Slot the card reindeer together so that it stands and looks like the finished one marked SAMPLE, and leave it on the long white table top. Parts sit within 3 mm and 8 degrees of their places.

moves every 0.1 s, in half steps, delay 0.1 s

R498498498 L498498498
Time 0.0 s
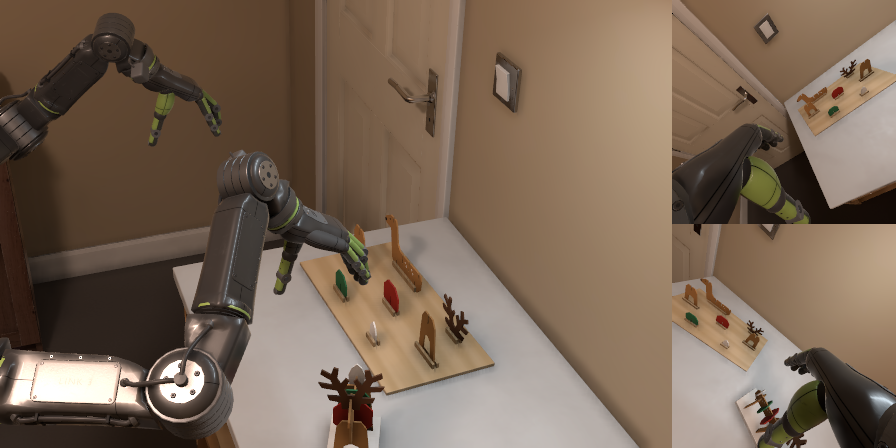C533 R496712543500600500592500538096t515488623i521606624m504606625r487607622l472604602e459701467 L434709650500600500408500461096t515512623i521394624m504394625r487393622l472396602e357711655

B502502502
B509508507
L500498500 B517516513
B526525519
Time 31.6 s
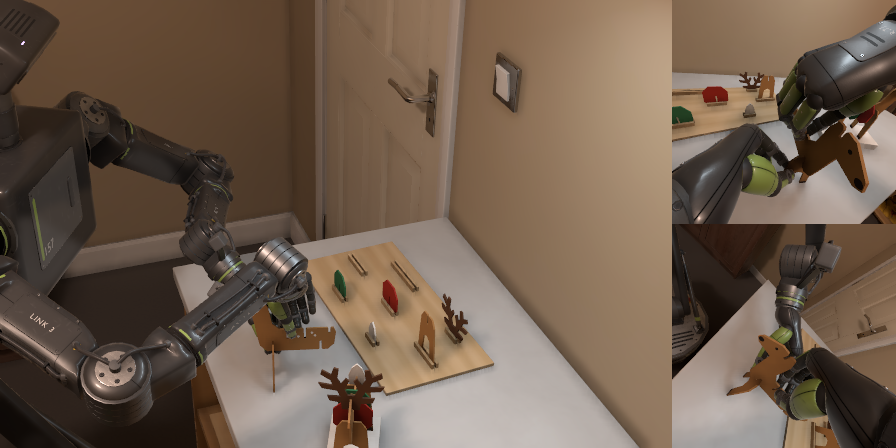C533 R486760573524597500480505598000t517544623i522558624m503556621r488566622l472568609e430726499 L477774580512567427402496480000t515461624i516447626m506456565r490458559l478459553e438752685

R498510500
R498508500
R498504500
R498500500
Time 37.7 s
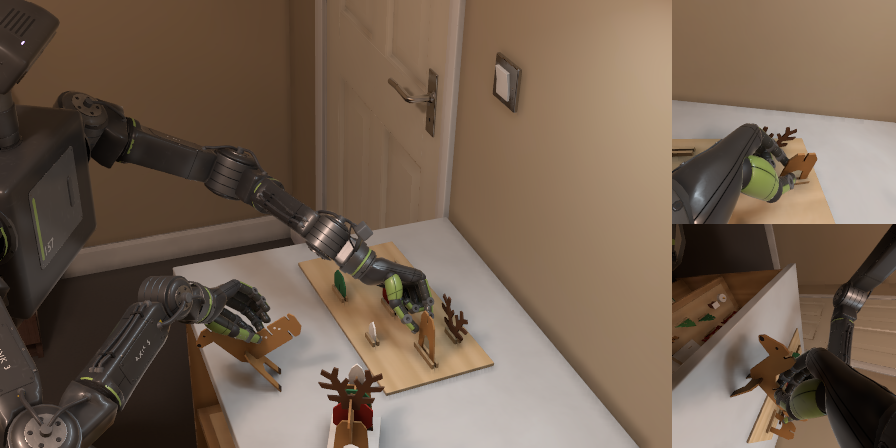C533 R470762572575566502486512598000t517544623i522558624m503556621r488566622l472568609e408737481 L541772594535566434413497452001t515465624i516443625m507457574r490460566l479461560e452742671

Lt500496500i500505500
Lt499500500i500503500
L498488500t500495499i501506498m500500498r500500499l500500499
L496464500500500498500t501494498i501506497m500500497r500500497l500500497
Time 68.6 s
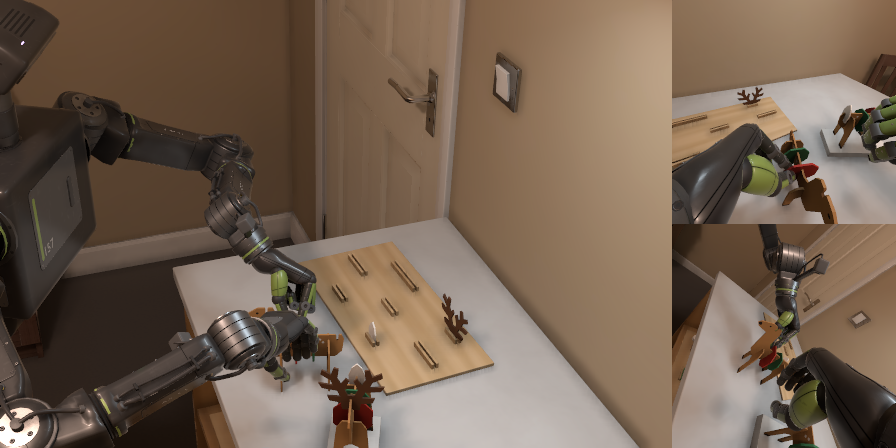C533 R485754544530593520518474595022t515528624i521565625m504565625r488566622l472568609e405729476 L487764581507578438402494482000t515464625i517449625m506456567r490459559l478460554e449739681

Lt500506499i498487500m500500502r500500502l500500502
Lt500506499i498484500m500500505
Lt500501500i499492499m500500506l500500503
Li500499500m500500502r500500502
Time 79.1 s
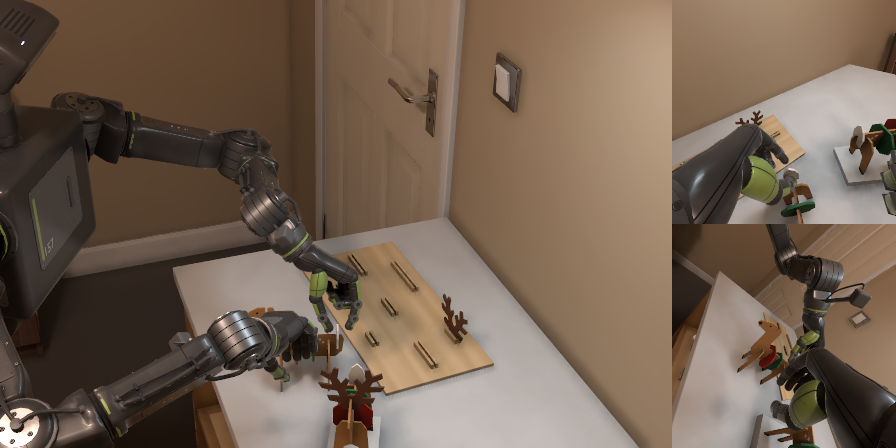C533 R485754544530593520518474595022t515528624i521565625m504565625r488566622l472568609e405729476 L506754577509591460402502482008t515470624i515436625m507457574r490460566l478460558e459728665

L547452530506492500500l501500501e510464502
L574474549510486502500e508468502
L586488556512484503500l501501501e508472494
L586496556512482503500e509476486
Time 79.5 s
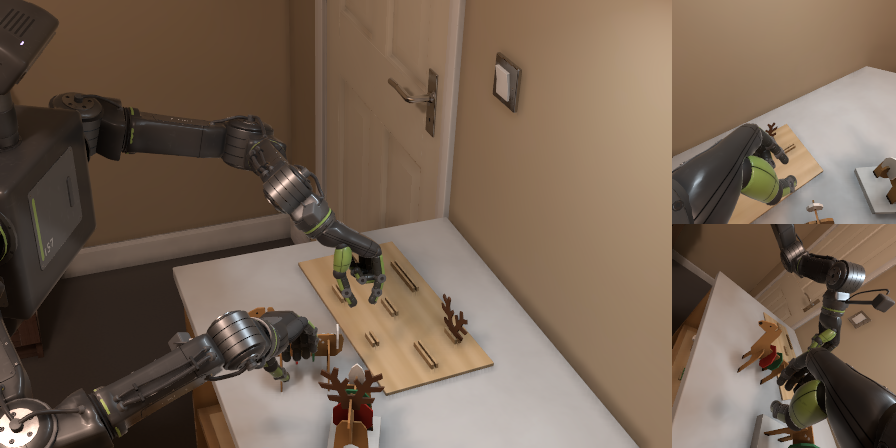C533 R485754544530593520518474595022t515528624i521565625m504565625r488566622l472568609e405729476 L520750586511594467403502474008t515470624i515436625m507457574r490460566l479460559e461721665

L586500554514482503500
L586504554514482501500
L586508554514480501500
L584516554514480501500
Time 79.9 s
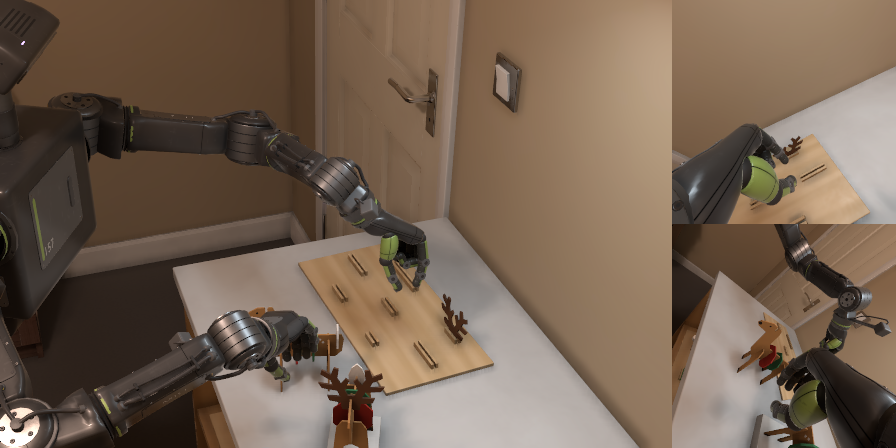C533 R485754544530593520518474595022t515528624i521565625m504565625r488566622l472568609e405729476 L539751598512597478408503461008t515470624i515436625m506457574r490460566l479461560e463717659

L582526552512484501500
L570536545510486500500
L545542530506490500500
L519538515504494498500
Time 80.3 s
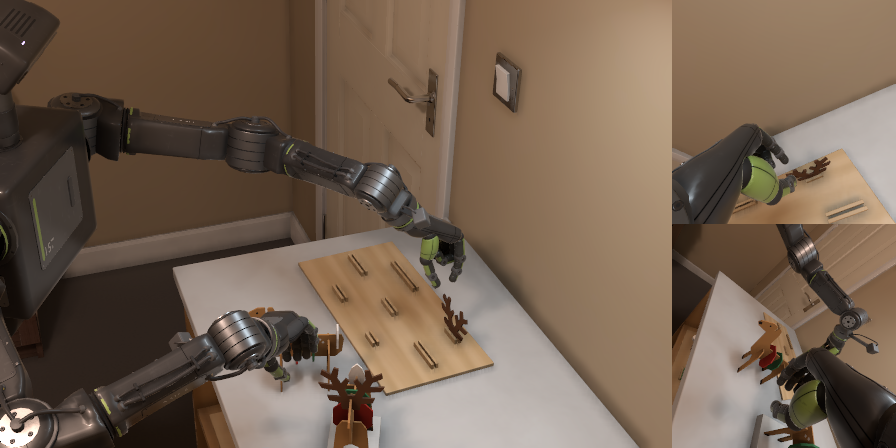C533 R485754544530593520518474595022t515528624i521565625m504565625r488566622l472568609e405729476 L554759607512598486412504452008t515470624i515436625m507457574r490460566l479461560e464716649

L504522506
L498506502
hold
hold
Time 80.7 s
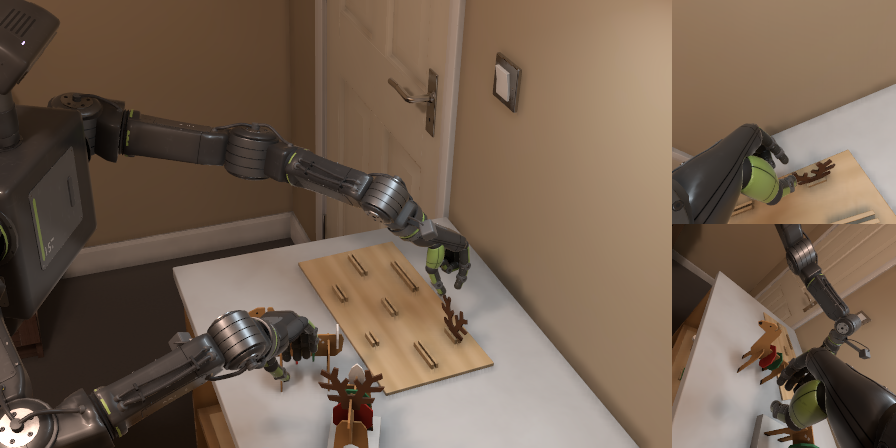C533 R485754544530593520518474595022t515528624i521565625m504565625r488566622l472568609e405729476 L555762608513598487413505451008t515470624i515436625m506457574r490460566l479461560e464718648

L498518500t500502500i500498500
L498538500
L498546500i500499500
L498538500
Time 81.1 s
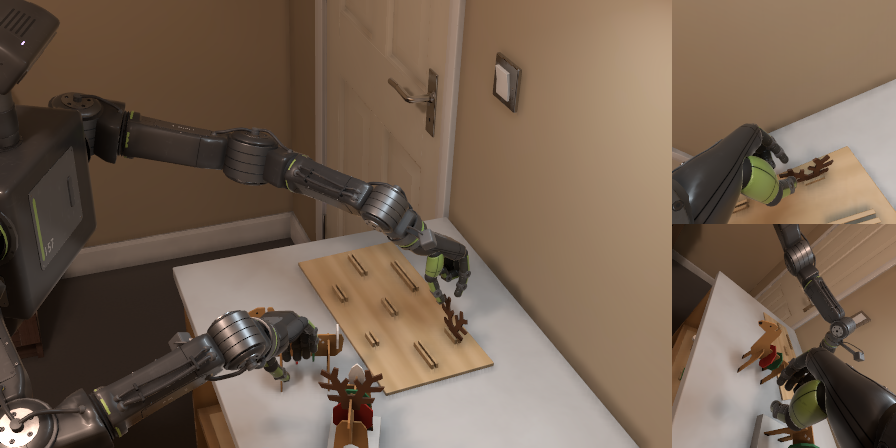C533 R485754544530593520518474595022t515528624i521565625m504565625r488566622l472568609e405729476 L555770608513598487413505451011t515472624i515435625m506456574r490460566l479461560e463721647

L498528502498500500500
L496518502
hold
hold
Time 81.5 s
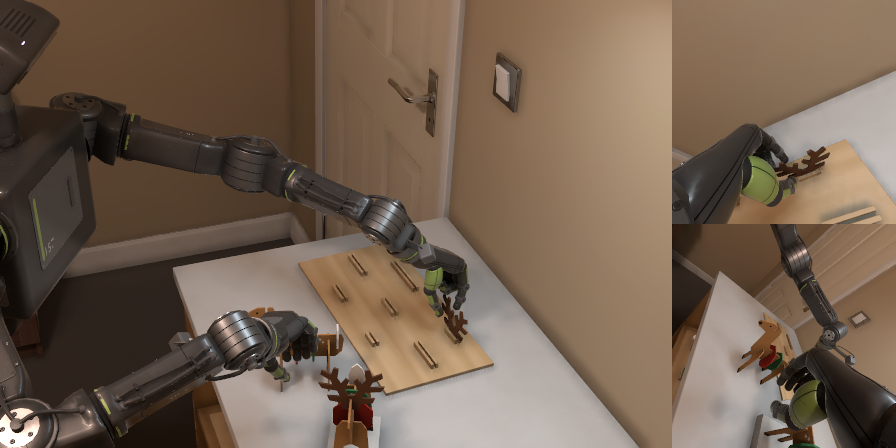C533 R485754544530593520518474595022t515528624i521565625m504565625r488566622l472568609e405729476 L555773608513598486413505451011t515472624i515435625m506456574r490460566l479461560e463723646

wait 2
L498498502t500495500i500504500
hold
Lt500495500i500504500
Lt500496500i500505500
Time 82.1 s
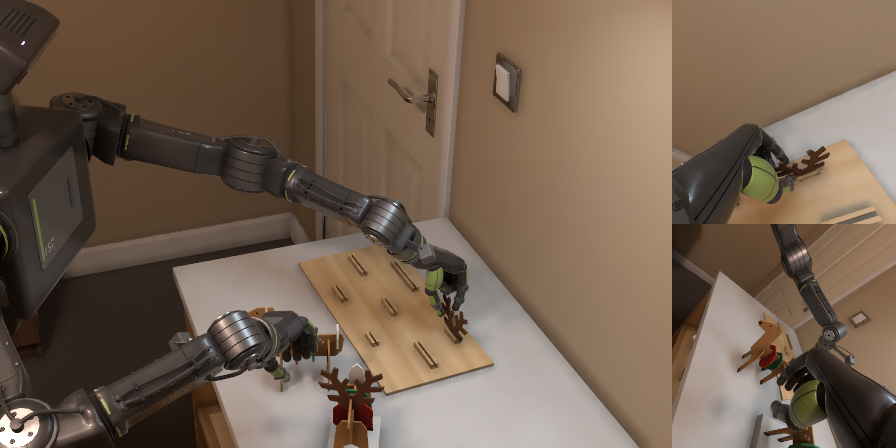C533 R485754544530593520518474595022t515528624i521565625m504565625r488566622l472568609e405729476 L555773608513598486413505451004t515467624i515439625m506456574r490460566l479461560e463723646

Lt500496500
Lt500496500i500505500
Lt500496500i500505500
Lt500496500i500505500
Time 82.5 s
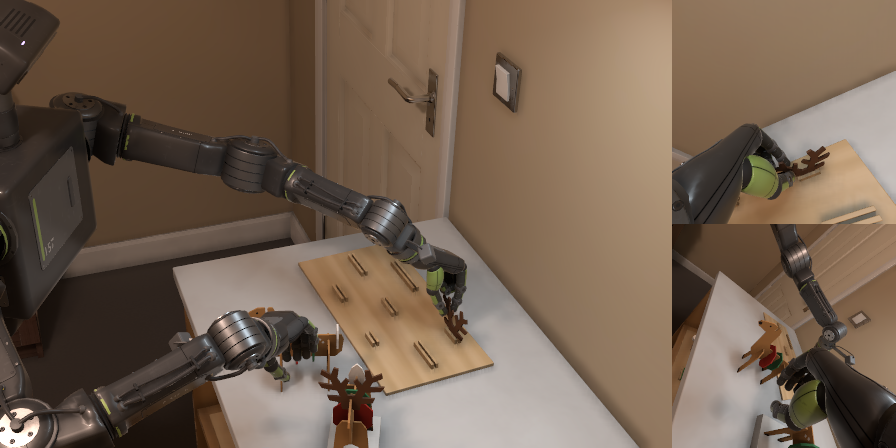C533 R485754544530593520518474595022t515528624i521565625m504565625r488566622l472568609e405729476 L555773608513598486413505451000t515462624i516444626m506456574r490460566l479461560e463723646

Lt500496500i501505500
Lt500499499i500502499
Lt501495498i501506498m500500499r500500499l500500499
Lt501493497i501507497m500500497r500500497l500500497
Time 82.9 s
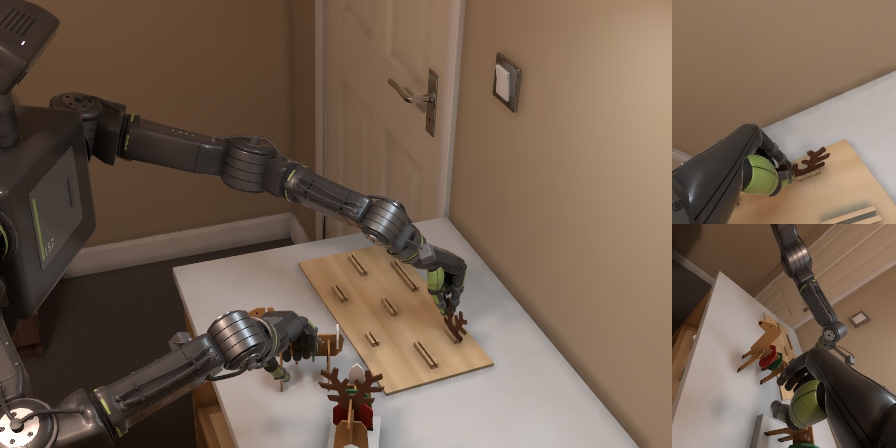C533 R485754544530593520518474595022t515528624i521565625m504565625r488566622l472568609e405729476 L555773608513598486413505451000t515461624i516446626m506456574r490460566l479461559e463723646

L498492502t501493498
L496468502m500500497r500500497l501500497e506480504
L494438500500502500500m500500497r500500497
L480414497500506500500m500500497l500499498
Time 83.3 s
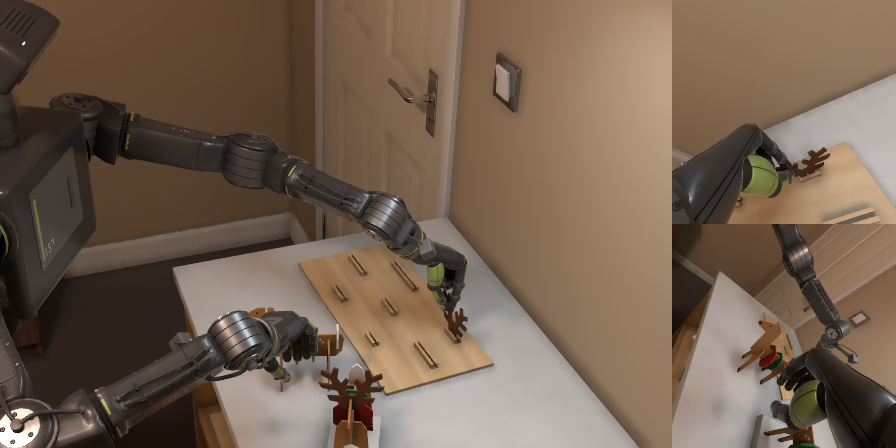C533 R485754544530593520518474595022t515528624i521565625m504565625r488566622l472568609e405729476 L555767608513598486413505452000t515461624i516447625m506456570r490460562l479461556e464720648

L462404490500508500500
L443410485500510500500m500500497r500499498l500499498
L425420477500512500500
L413432474500512500500e498480538
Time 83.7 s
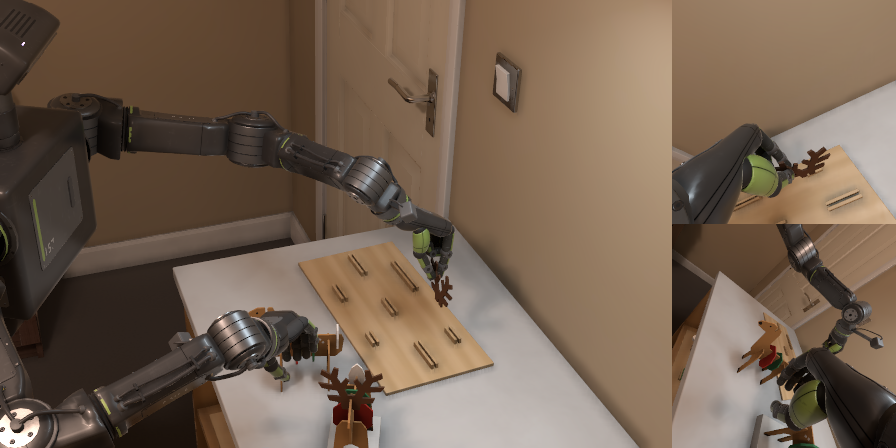C533 R485754544530593520518474595022t515528624i521565625m504565625r488566622l472568609e405729476 L543748604513598486409506458000t515461624i516447625m507456566r490460560l479460553e464714658

L407444470500512502500m500499499r499499499l500499499e497480532
L403456470500514502500e497488524
L399462468500514502500e497492518
L395470467500514502500e500492508
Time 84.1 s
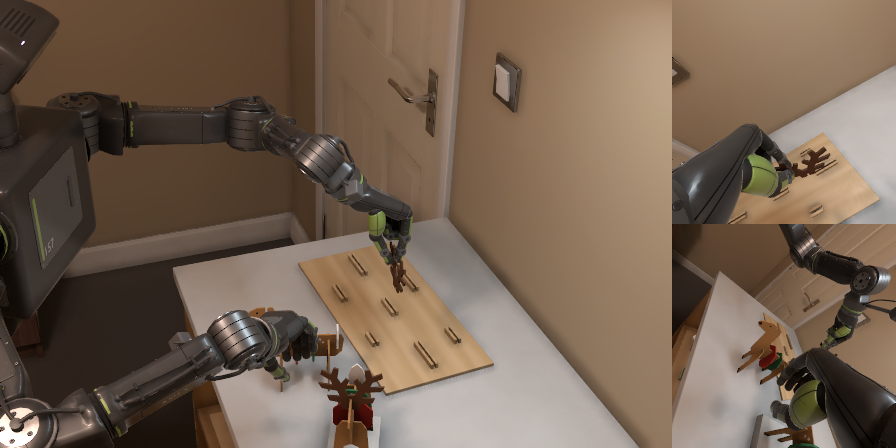C533 R485754544530593520518474595022t515528624i521565625m504565625r488566622l472568609e405729476 L523738597512598484406506467000t515461624i516447625m507455565r490459559l478459553e463711664

L395472467502514502500
L393476465502514502500
L394480463500514502500e502496490
L393486465500512502500e504472490
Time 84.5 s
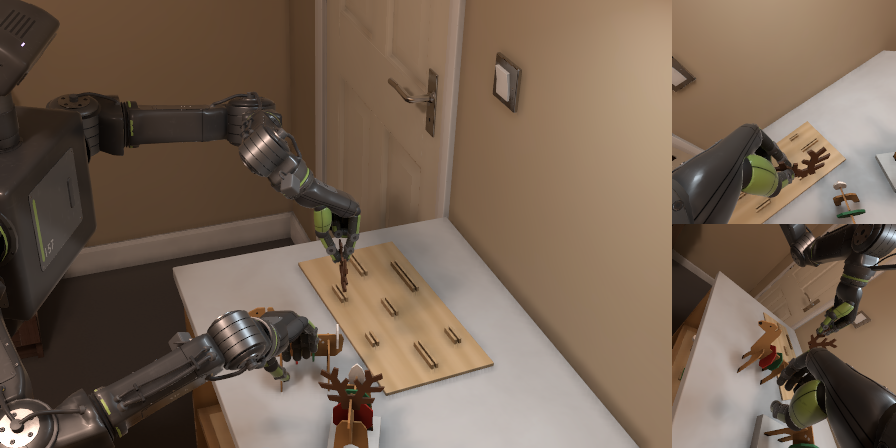C533 R485753544530593520518474595022t515528624i521565625m504565625r488566622l472568609e405729476 L498733588510598483403506478000t515461624i516447625m507455565r490459559l478459553e463710664

Re502498500 L393490465500512502500e505446486
L397494467500510502500e503436480
L407494470500508502500e501430476
L435506479e499450476
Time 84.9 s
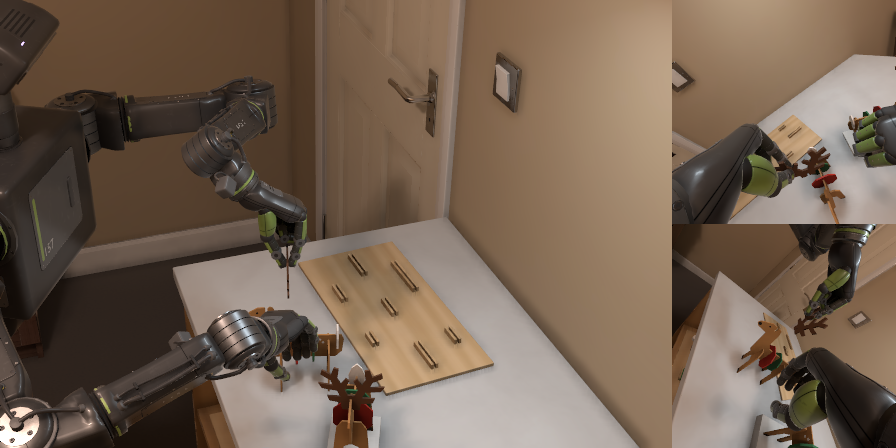C533 R485754544530593520518474595022t515528624i521565625m504565625r488566622l472568609e405728476 L477732581509598483401506484000t515461624i516447625m507455565r490459559l478459553e464697660

L466510491500502502500e499476486
L486508497
hold
hold
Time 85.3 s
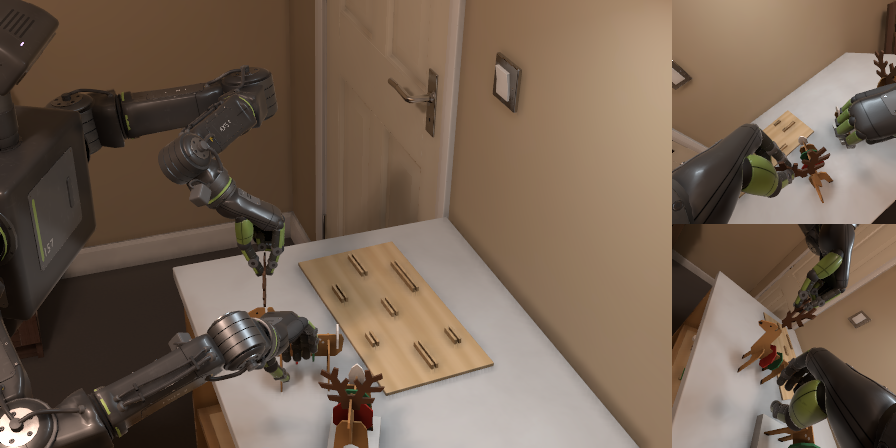C533 R485754544530593520518474595022t515528624i521565625m504565625r488566622l472568609e405728476 L475734580508598483401505485000t515461624i516447625m507455565r490459559l478459553e464694658

hold
hold
L498504502496500498500
L500510502492500498500
L500508502
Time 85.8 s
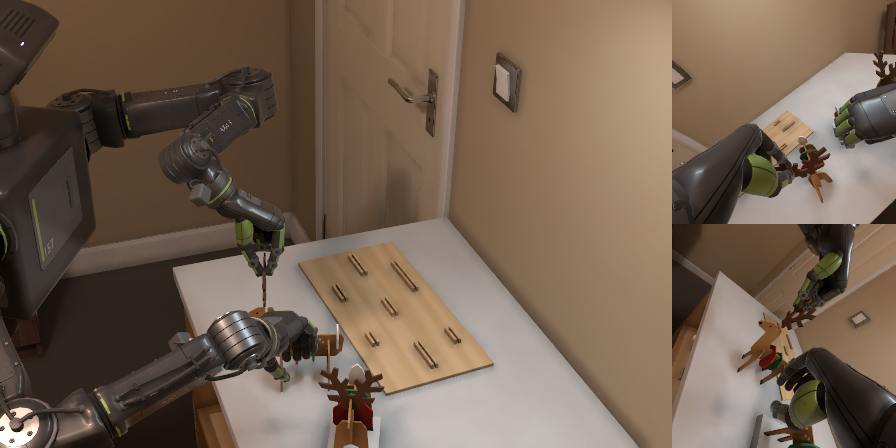C533 R485754544530593520518474595022t515528624i521565625m504565625r488566622l472568609e405728476 L475735580508598480401505485000t515461624i516447625m507455565r490459559l478459553e464695659

hold
L498500502
hold
hold
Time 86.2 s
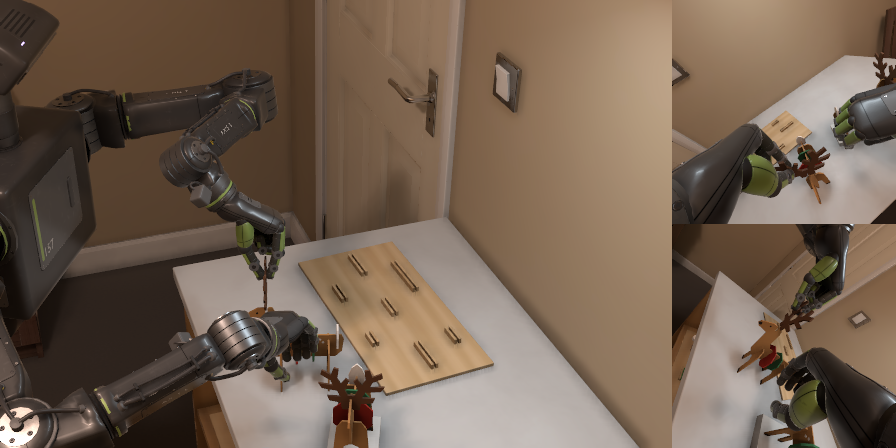C533 R485754544530593520518474595022t515528624i521565625m504565625r488566622l472568609e405728476 L475736580509598480401505485000t515461624i516447625m507455565r490459559l478459553e464696659

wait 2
L498500502
L498504502500498500500
L498508502
L500510502
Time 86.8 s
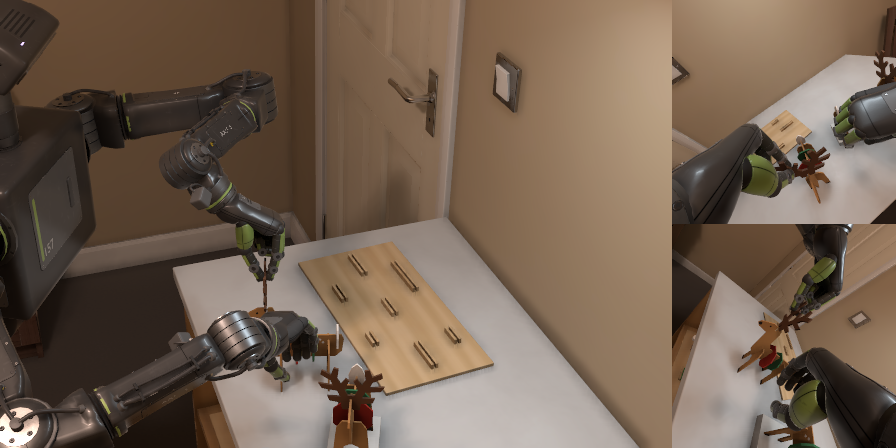C533 R485754544530593520518474595022t515528624i521565625m504565625r488566622l472568609e405728476 L475737580509598480401505484000t515461624i516447625m507455565r490459559l478459553e464697659

L498510502
L498508504
L498508504
L500510502
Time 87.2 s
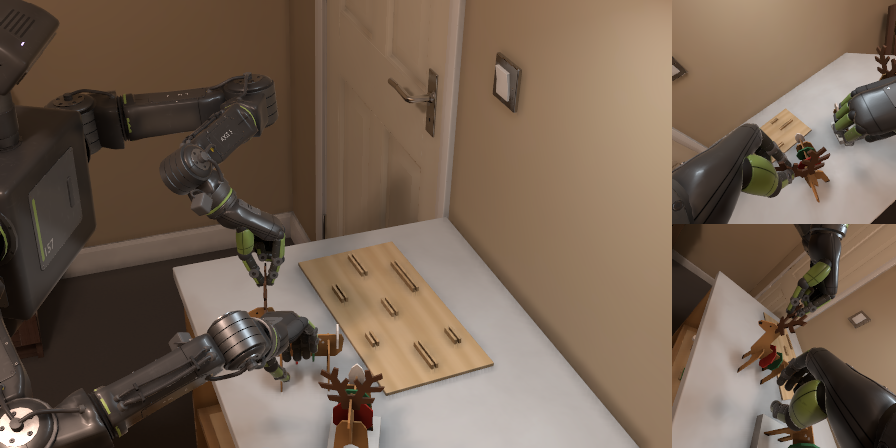C533 R485754544530593520518474595022t515528624i521565625m504565625r488566622l472568609e405728476 L475739580509598480401505484000t515461624i516447625m507455565r490459559l478459553e464698659

L500510502
L498510502
L498506502
L498502502
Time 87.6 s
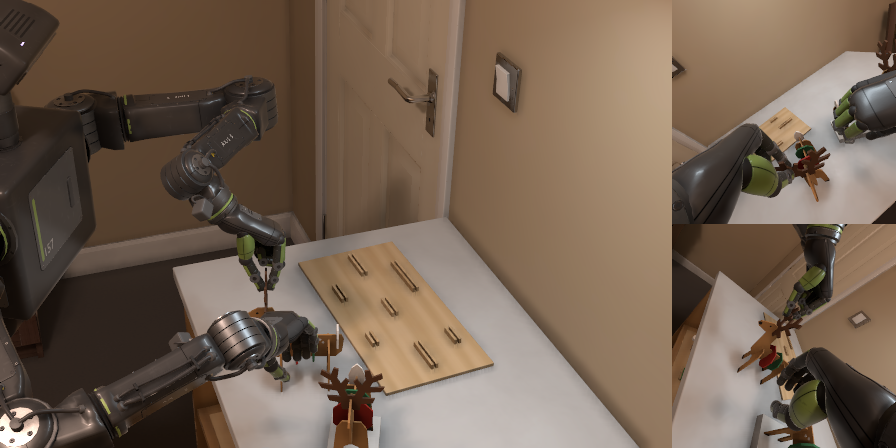C533 R485754544530593520518474595022t515528624i521565625m504565625r488566622l472568609e405728476 L475742580509598480401505484000t515461624i516447625m507455565r490459559l478459553e464700659

hold
hold
hold
Lt501497499i501503499
Lt499500500i500501500
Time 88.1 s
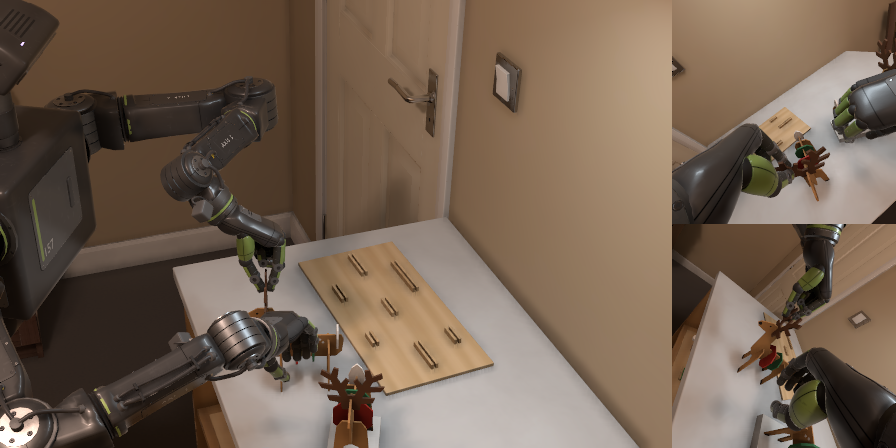C533 R485754544530593520518474595022t515528624i521565625m504565625r488566622l472568609e405728476 L475742580509598480401505484000t515461624i517446626m507455565r490459559l478459553e464700659

Lt500502500i500498500
Lt500504500i499496500
Lt501511500i499489499m500500502r500500502l500500502
Lt500509500r500501504
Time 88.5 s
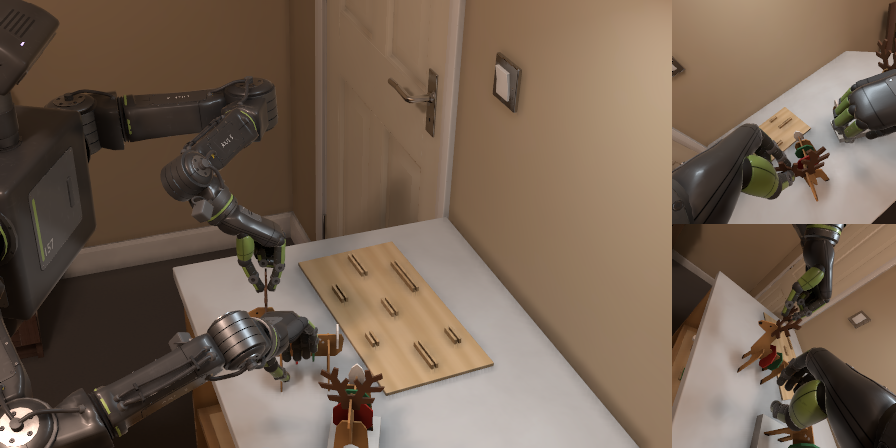C533 R485754544530593520518474595022t515528624i521565625m504565625r488566622l472568609e405728476 L475742580509598480401505484002t515466624i516442625m507455566r490459559l478459553e464700659

Li499493500m500502505r500501504l501503503
Lr500501505l501502503
Lm500500505r500500502l501501504
Lm500500502r500500502
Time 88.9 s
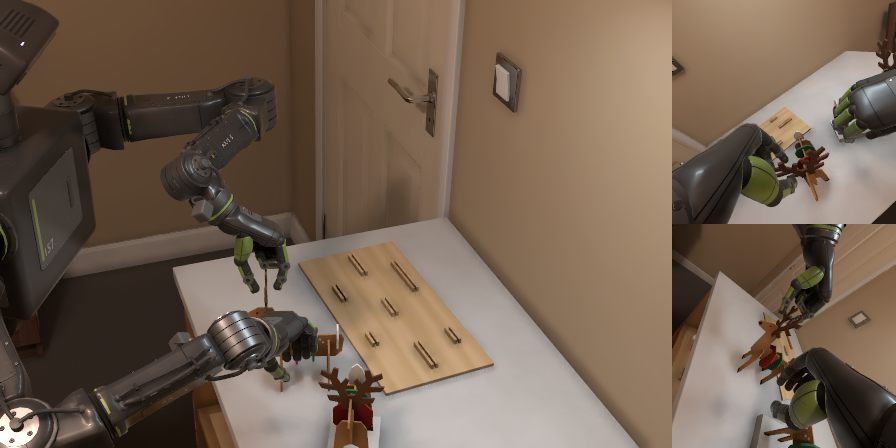C533 R485754544530593520518474595022t515528624i521565625m504565625r488566622l472568609e405728476 L475742580509598480401505484011t515472624i515435625m507457571r490460564l479461557e464700659

Lm500500502r500500502l500500502
Lm499500502
hold
hold
L498468502
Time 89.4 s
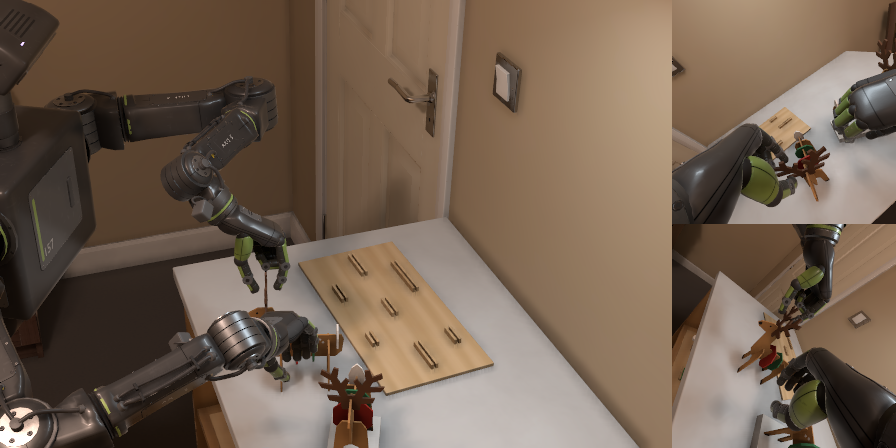C533 R485754544530593520518474595022t515528624i521565625m504565625r488566622l472568609e405728476 L475742580509598480401505484011t515472624i515435625m506457574r490460566l478461559e464700659

L496438504e496458502
L489424518e489434518
L478428535e480420537
L463448556e474432553
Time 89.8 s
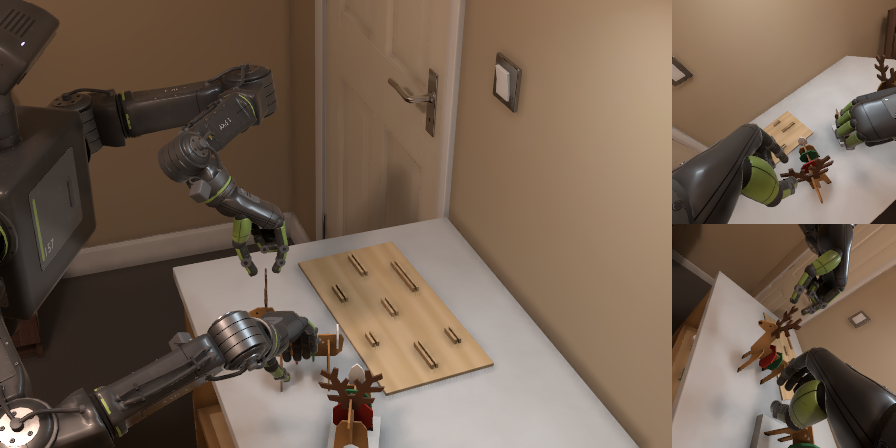C533 R485754544530593520518474595022t515528624i521565625m504565625r488566622l472568609e405728476 L474729582509598480401505484011t515472624i515435625m506457574r490460566l478461559e462687663

L455470570e475464565
L461490566
L472498549
L483500525
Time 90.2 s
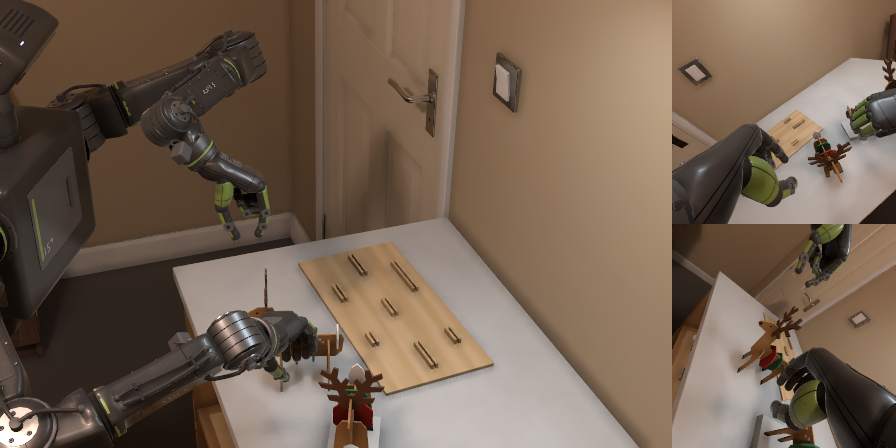C533 R485754545530593520518474595022t515528624i521565625m504565625r488566622l472568609e405728476 L465724596509597479401506484011t515472624i515435625m506457574r490460566l478461559e457682675

L494500508
hold
hold
L498498502
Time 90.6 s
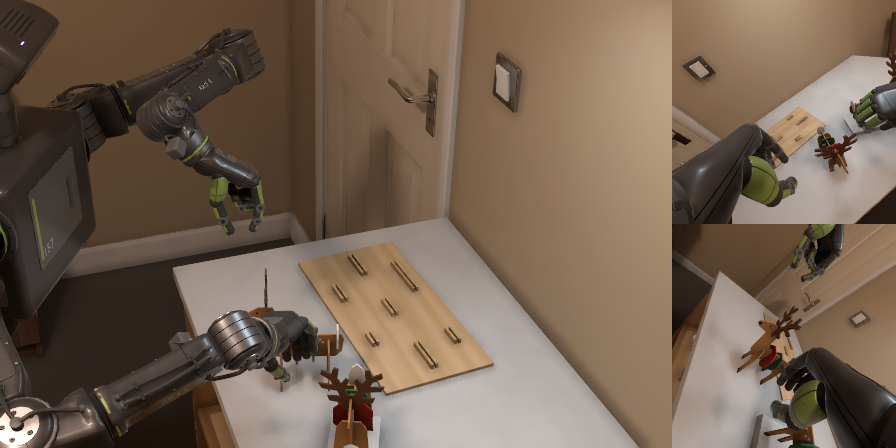C533 R485754544530593520518474595022t515528624i521565625m504565625r488566622l472568609e405728476 L464724597509598480401505484011t515472624i515435625m506457574r490460566l478461559e457683675

hold
hold
hold
hold
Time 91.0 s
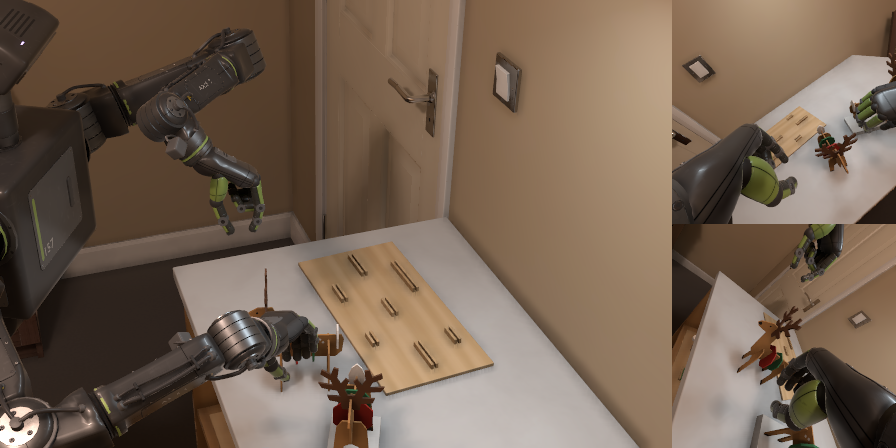C533 R485754545530593520518474595022t515528624i521565625m504565625r488566622l472568609e405728476 L464724597509598480401505484011t515472624i515435625m506457574r490460566l478461559e457683675

hold
hold
hold
hold
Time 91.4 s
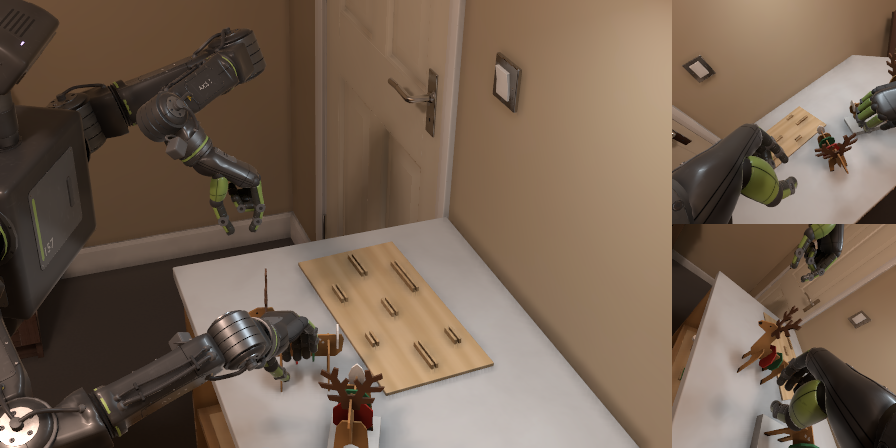C533 R485754544530593520518474595022t515528624i521565625m504565625r488566622l472568609e405728476 L464724597509598480401505484011t515472624i515435625m506457574r490460566l478461559e457683675

done
